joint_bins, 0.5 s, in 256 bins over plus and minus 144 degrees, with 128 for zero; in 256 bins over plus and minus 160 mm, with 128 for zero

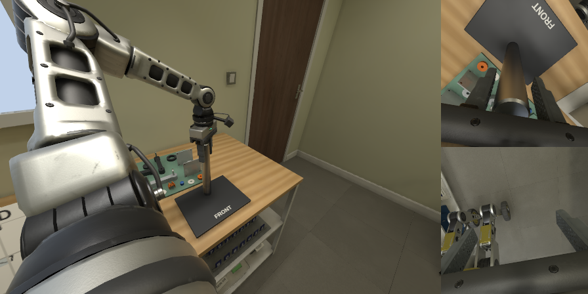R joints 155 81 -130 122 -69 106 -139, 307 -349 1078, 0 0 -100, 0 -100 0, 110. L joints 5 129 -28 109 125 -62 121, 309 480 998, 0 -1 -100, -84 -54 1, 50. Torso joints 396. Base. Head 55 30. Camera 92 74 1294, 50 71 -50, 82 -57 0

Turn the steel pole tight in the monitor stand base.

128 128 128 128 128 128 128 255 125 131 127 128 132 131 147 115 128 128 128 128 128 128
